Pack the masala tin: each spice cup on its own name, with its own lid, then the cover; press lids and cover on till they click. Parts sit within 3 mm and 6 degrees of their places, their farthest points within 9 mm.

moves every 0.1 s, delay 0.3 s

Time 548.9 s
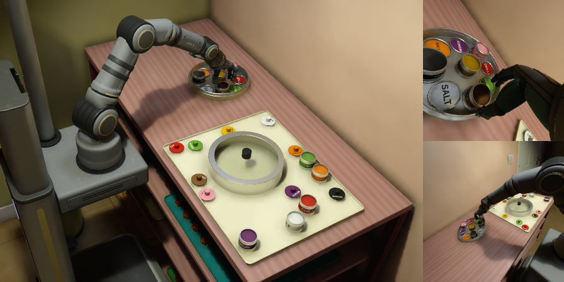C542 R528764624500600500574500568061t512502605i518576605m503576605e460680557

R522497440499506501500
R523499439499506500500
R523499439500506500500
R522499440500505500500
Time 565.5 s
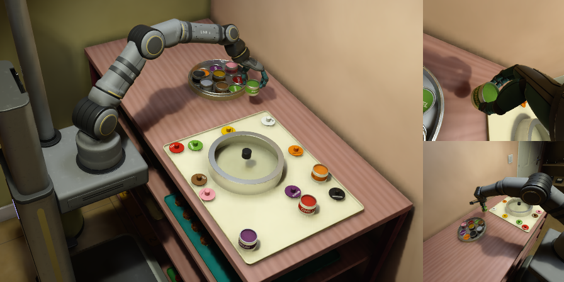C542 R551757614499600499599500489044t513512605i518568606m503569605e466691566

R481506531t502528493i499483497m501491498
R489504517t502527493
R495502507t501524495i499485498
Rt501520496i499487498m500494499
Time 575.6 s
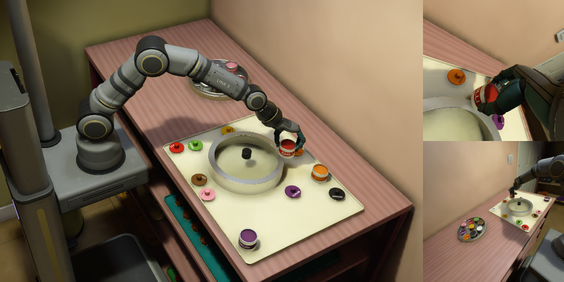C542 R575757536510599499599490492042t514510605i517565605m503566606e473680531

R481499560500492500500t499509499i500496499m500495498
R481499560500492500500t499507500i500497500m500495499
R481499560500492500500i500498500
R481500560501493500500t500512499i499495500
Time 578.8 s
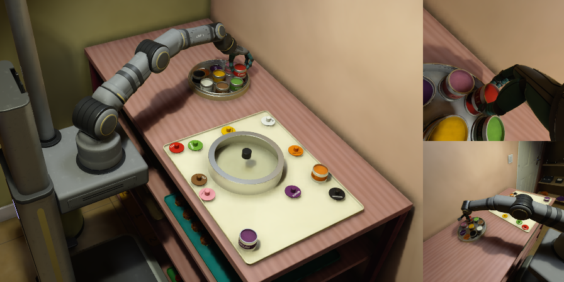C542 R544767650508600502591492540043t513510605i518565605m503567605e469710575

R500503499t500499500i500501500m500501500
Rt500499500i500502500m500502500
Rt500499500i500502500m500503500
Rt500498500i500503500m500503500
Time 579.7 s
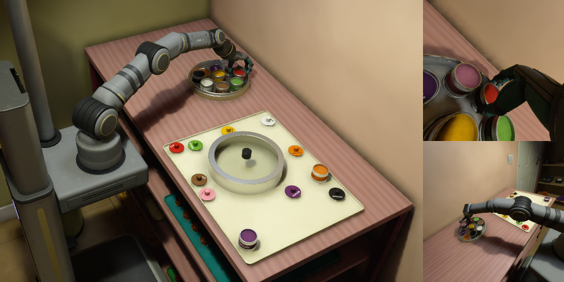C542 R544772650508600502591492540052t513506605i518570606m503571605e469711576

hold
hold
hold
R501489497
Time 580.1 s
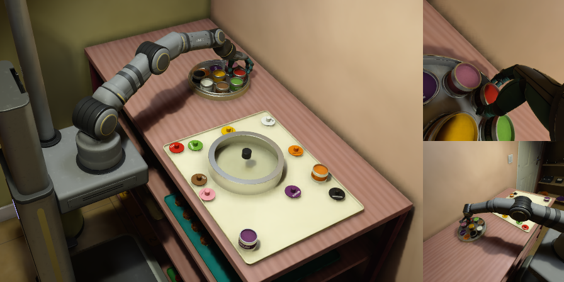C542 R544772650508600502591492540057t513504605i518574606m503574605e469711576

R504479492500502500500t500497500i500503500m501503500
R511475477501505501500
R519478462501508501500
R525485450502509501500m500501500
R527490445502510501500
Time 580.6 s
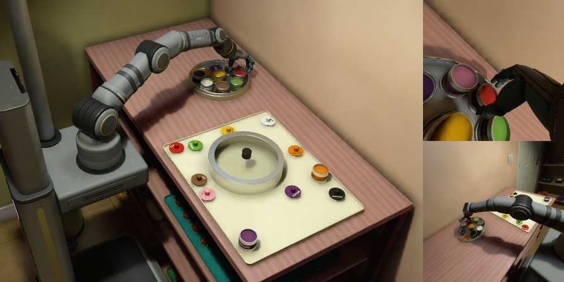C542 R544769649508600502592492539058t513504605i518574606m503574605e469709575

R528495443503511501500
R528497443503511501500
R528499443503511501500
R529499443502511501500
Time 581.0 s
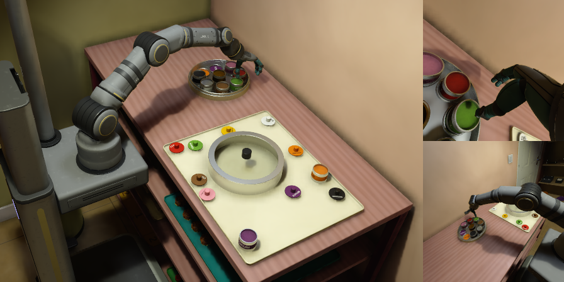C542 R552763633508600503595492529062t513502605i518577606m504577605e469698568

R529500443502511501500e511490478
R529499443502511501500
R528500443503511501500
R528500443503511500500
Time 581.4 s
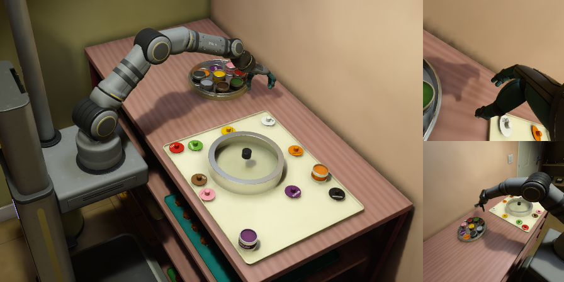C542 R561762612507600506598492516062t513501605i518577606m504577605e471692561

R528500443503511500500
R528500443502511500500
R528499443503511500500
R528499443503511500500
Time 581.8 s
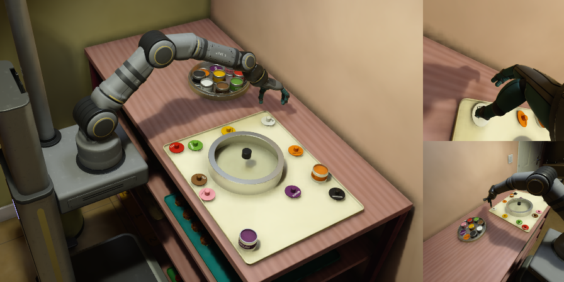C542 R571762592508599509600492502062t513501605i518577606m504577605e475689553

R528500443503511500500
R528500443502511500500
R528500443502511500500
R528500443503511499500
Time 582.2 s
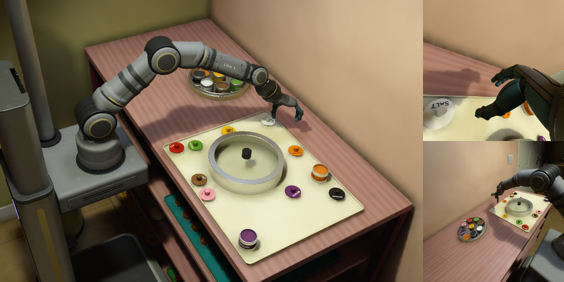C542 R580762571509599511599493488062t513501605i518577606m504577605e479690545

R528500444503511499500
R528501444503511499500
R527503445502510499500
R525505448502510499500
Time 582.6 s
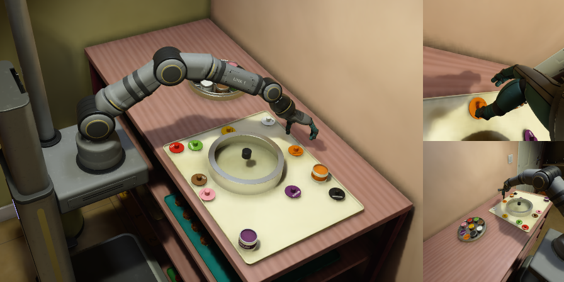C542 R589762550510599513596493474062t513501605i518577606m504577605e485693537

R521507457502508499500
R516507467502507499500
R510505481
R504502491
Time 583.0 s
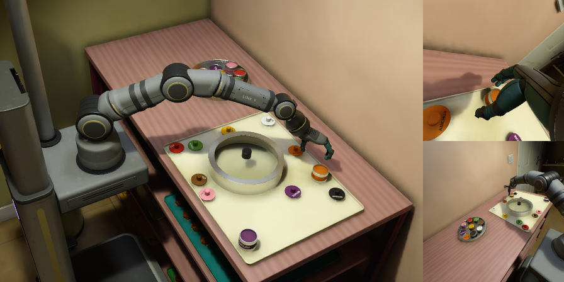C542 R599763530513598514592493461062t513501605i518577606m504577605e491702529

hold
R500499500
hold
R500501501
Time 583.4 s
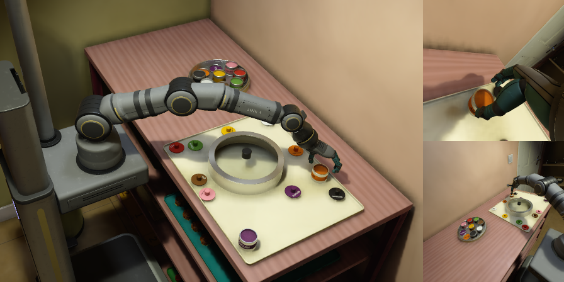C542 R603765521515598515589494456062t513501605i518577606m504577605e494708525

R499510501
R498520501t500502500i500498500m500497500
R499522501t500508500i500493500m500492500
R500516501t500502500i499500500m500499500
R500508500t500515500i500491500m500495500
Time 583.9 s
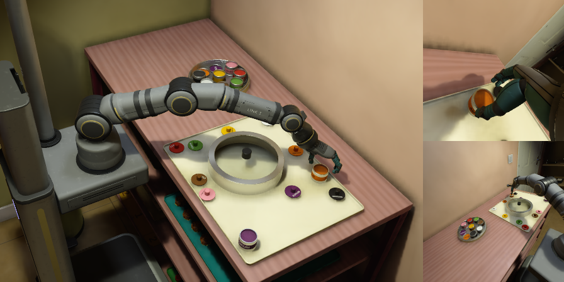C542 R603766521515598515589493456062t513501605i518577606m504577605e494708525

Rt500501500i500498500m500498500
Rt500498500i500497500m500495500
Rt500507499i500495499
Rt502532492i499480496m500490498
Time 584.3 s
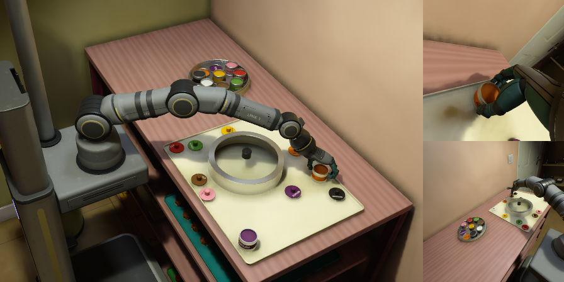C542 R602773521515598515589493456052t513507605i517572606m504572605e494711526

R500499500t505549479i499468490m500484495
R500491500t506550475i499465488m500482494
R498482502t505546479i500467489m500481494
R492470511500497500500t504540485i498471492m501485496
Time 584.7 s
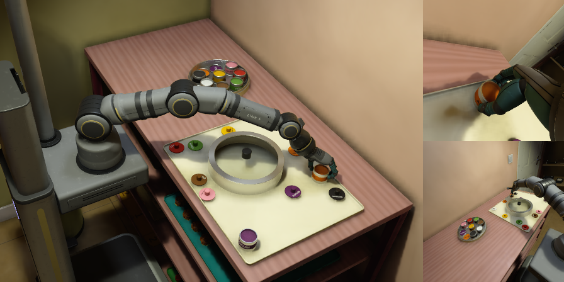C542 R602773521515598515589493456044t513511605i518568605m504568605e494711526

R484465522500495500500t504532490i493477495m501487498
R475468535500492500500t503525493i495482496m502490498
R467477544500491500500t503517497i496487498m502493499
R463486550500491500500t502510498i498491499m502495499
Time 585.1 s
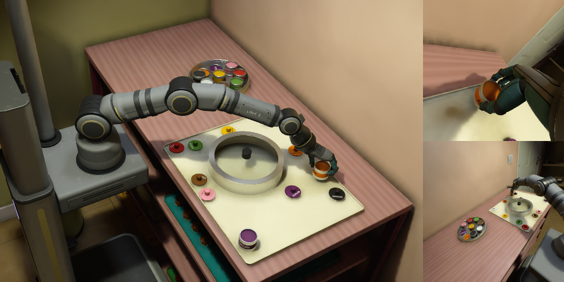C542 R601768522515598515590493456041t512514605i522567605m502567605e493707526

R461492552500491500500t501508499i498493499m501496499
R461496552500490501500t500507500i499495500m501497500
R461499552500490501500t500506500i499496500
R461500552500490501500t500512499i499493500m501496500
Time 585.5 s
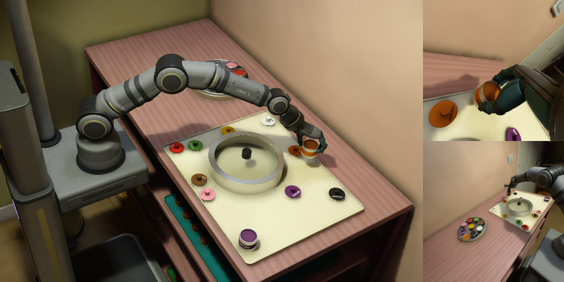C542 R592758537514598517594493466043t514512605i518567605m503568605e485692532

R461500553500490500500t501520496i499488498m501493498
R462499552500490500500t501529493i499482496m501489497e478487513
R462499552500490500500t501528493
R462499552500490501500t501525494i499485497m500491498
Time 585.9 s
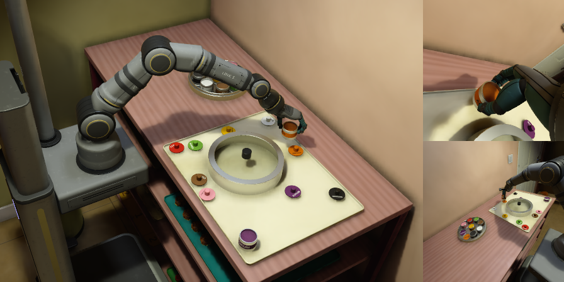C542 R578758557511598518597493477044t514510605i518567606m504568606e476683539

R461500553500490501500t501522496i499487498m500493499
R461500552500490501500t500517497i499490498m501494499
R461500552500490500500t500513498i500492499m501495499
R461499552500490500500t500510499i500494499m501496499
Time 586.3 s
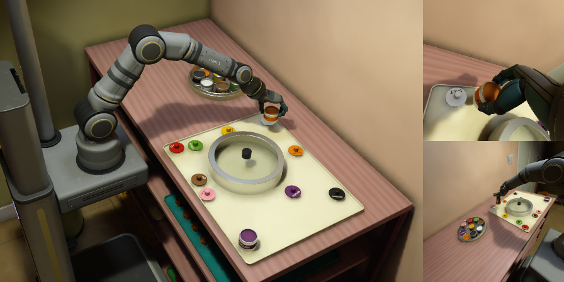C542 R565758576509598519599493490043t513511605i518566605m503567605e468679544

R461499552500490500500t499508499i500495499m501497499
R462499552500490501500t500511499i499494499m501496499
R462500552500491501500t500517498i499490499m500494499
R462500552501491500500t502526495i499485498m500491499
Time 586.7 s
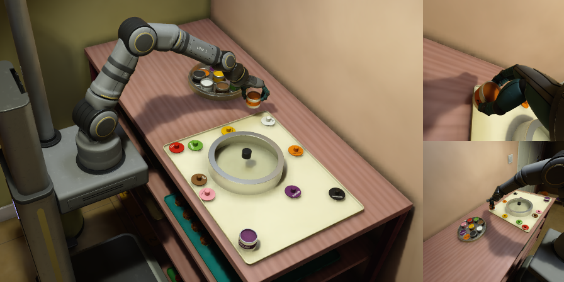C542 R551758596507598520600493502044t513511605i518567605m503567605e461677551

R462499553501490500500t502530493i499482497m500489498
R461500552500490500500t502528494
R462500552500490500500t501524495i499485498m501490498
R461500552500490500500t501520496i499488498m501493498
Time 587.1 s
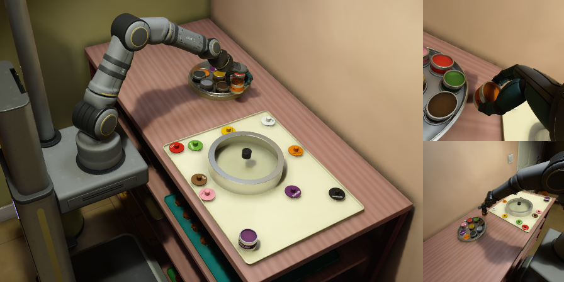C542 R538758616504598521599493514043t513511605i518567605m503568605e456678557

R462501551501490500500t501515498i499491499m501495499
R463503550501490500500t500511498i499493499m501496499
R465505548501491500500t500509499i500495499
R470506541500492500500t500509499m501496499
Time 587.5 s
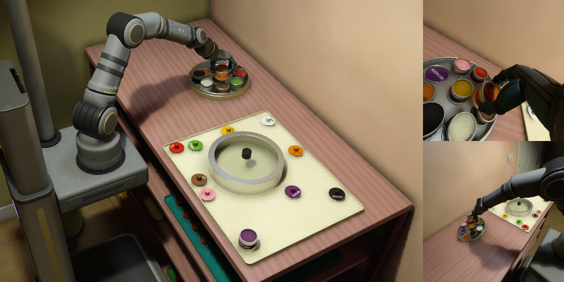C542 R524758635501598521596493526043t513511605i517566605m503567605e452681563

R477506530500494501500t500514498i500492499m501495499
R487504517t501522496i499487498m501492498
R495501507t502529493i499483497m500490498
hold
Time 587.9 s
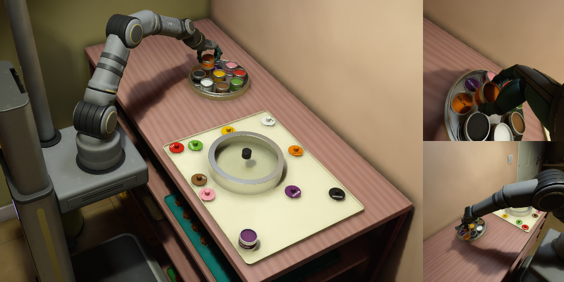C542 R512760653499598521593493537044t513510605i518567605m504567605e450686570

Rt502526494i499484497
Rt502522496i499486498m501491498
Rt501518497i499489499m501493499
Rt501514498i499492499m501495499
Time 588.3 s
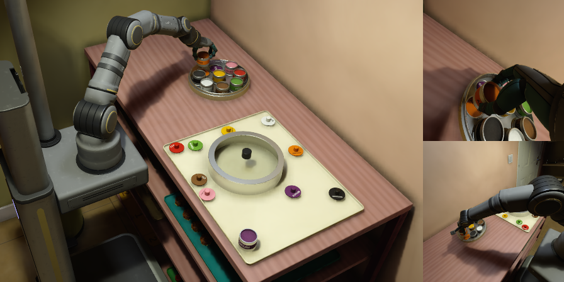C542 R509761658498598521591494540043t513512604i518566605m503567605e450688572

R501505499498500499500t500509499i499495499m501496499
R502517501494500498500t500507499i499496499m501497499
R502524501493500498500t500509499i499494499m501496499
R501525501t501516498i499491499m500494499
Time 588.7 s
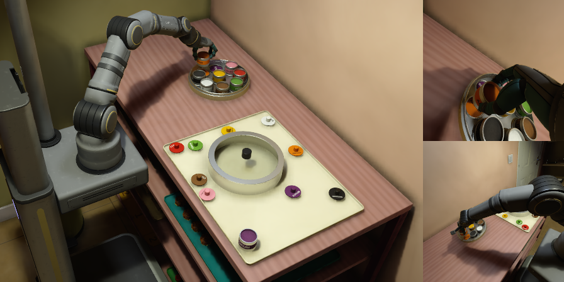C542 R509761658498598521591494540043t513511605i518567605m504568605e450688572

R500520500498500499500t502525495i499485498m500490498
R500514499t503533491i500479496m500487497
R501509499t501517498i500490499m501494499
R501505499t500499500i500501500m501501500
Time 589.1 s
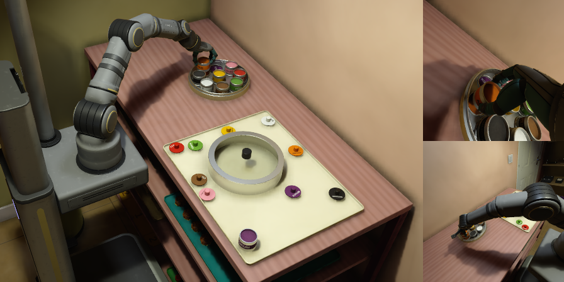C542 R509768658499599514591495540044t513511604i517567605m504568605e450693576

R501503499t500498500i499502500m500502500
Rt500498500i499502500m500502500
R500500499t500498500i500502500m500502500
Rt500498500i500503500m500503500
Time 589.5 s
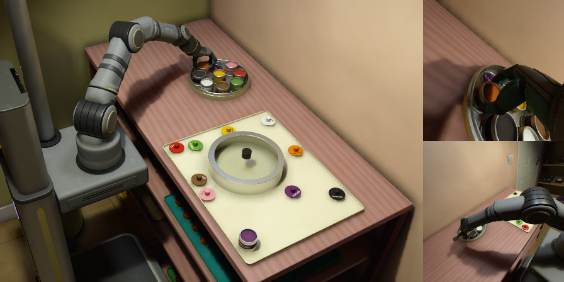C542 R509772658500599514591494540044t513510605i518567605m504568605e450695577

Rt500496500i500505500m500504500
hold
Rm500502500
R501493498
R501481497
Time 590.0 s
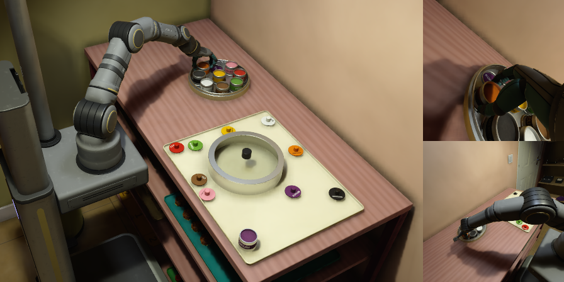C542 R509773658500599514591494540052t513507605i517571605m504572605e450695577

R503472486t500497500i500503500m500503500e502479484
R506468470500500499500e500469474
R510473453e497463467
R511481443499500499500
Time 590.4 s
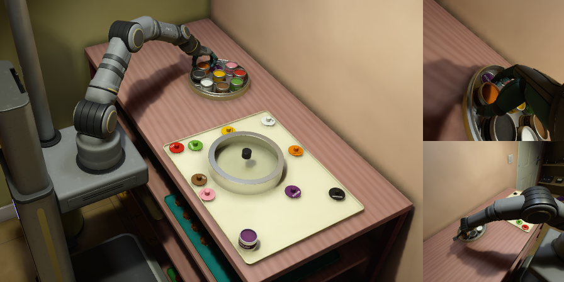C542 R509770658500599514591494540057t513504605i517574605m504574605e450694577

R513489437499500499500
R513494435499500499500
R513497434499500499500
R513499435499501499500
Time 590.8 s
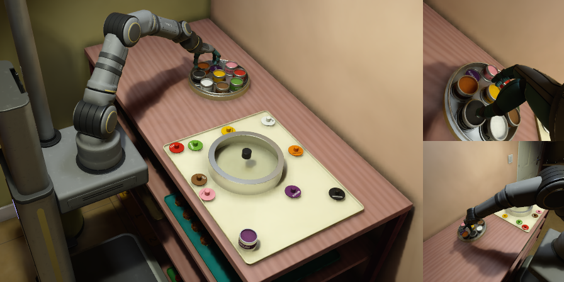C542 R511761644501599514591493540062t513502605i517576605m504576605e449682566

R513500435499501498500
R513500435
R513500436498500499500
R513500435498500499500
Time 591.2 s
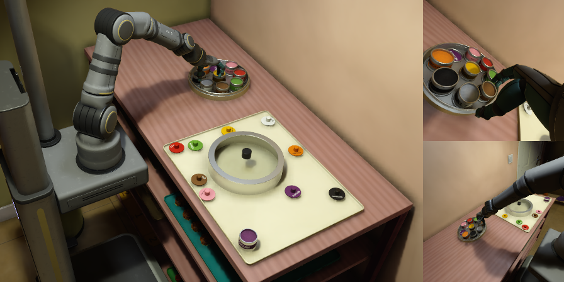C542 R515759621503599513591492540062t513502605i517577605m504576605e446672553

R511500444
R508500459499500499500
R506500473
R505500481
